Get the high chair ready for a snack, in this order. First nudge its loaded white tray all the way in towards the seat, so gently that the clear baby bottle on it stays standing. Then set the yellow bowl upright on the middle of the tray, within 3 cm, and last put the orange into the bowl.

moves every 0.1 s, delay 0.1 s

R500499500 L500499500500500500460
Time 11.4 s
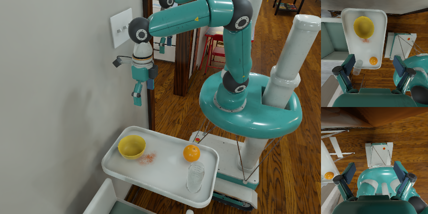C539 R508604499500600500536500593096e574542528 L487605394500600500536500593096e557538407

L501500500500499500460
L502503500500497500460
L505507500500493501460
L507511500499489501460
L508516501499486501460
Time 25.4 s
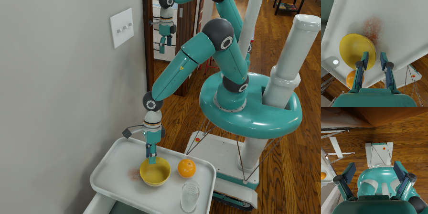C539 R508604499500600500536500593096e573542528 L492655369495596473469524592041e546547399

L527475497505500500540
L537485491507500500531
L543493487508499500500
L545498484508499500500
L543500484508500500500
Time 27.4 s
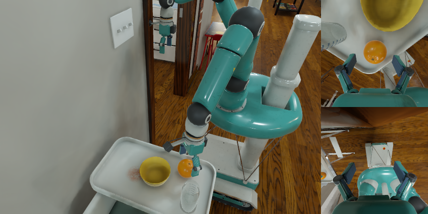C539 R508604499500600500536500593096e574542528 L527658358495600494468504595092e560544394

L500507500
L500502500
hold
hold
hold
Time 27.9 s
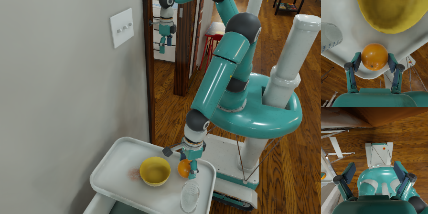C539 R508604499500600500536500593096e574542528 L526661358495600494468504595068e559545393

hold
hold
hold
L500494500
L499487500
L497475499
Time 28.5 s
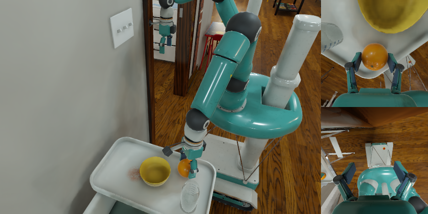C539 R508604499500600500536500593096e574542528 L526659358495600494468504595067e560544394

L493467499
L480469497
L466477496
L456488494
L453496494
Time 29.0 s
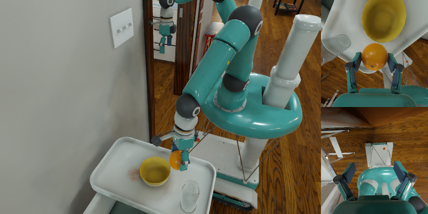C539 R508604499500600500536500593096e574542528 L513646357495600494468504595067e559543396

L457503495
L465508496
L478510497
L490510498
L498505499
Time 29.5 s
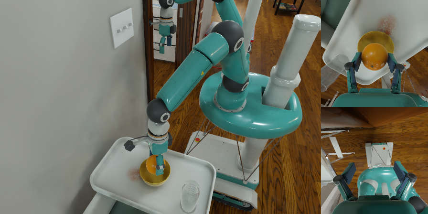C539 R508604499500600500536500593096e574542528 L497650355495600495468504595067e548551391

hold
L501498500
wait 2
L500501500
L500504500
L501510500
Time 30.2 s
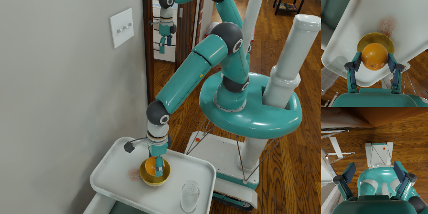C539 R508604499500600500536500593096e574542528 L496652355495600494468504595067e548552391

L501513500
L500513500
L500510500
L501507500
L501506500500500500510
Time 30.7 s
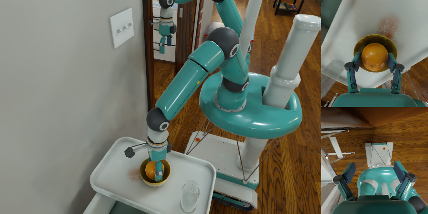C539 R508604499500600500536500593096e574542528 L496659355495600494468504595067e545554389

L500503500500500500508
L500500500
hold
hold
hold
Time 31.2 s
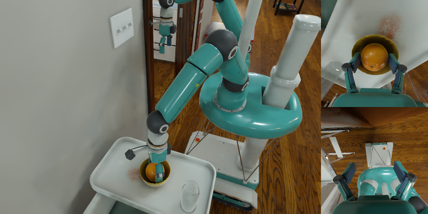C539 R508604499500600500536500593096e574542528 L497660355495600494468504595074e545555389

L501494500
L501488500
L500479500
L500472501500500500521
L502467504
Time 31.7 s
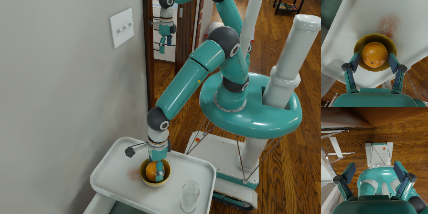C539 R508604499500600500536500593096e573542528 L497654355495600494468504595075e548551391

L504466509
L508467518
L511471527
L511476529
L510481525
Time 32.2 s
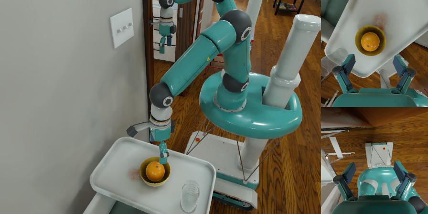C539 R508604499500600500536500593096e573542528 L500637364494600494468504595096e558541400

L507487518
L505492511
L502496505
hold
hold
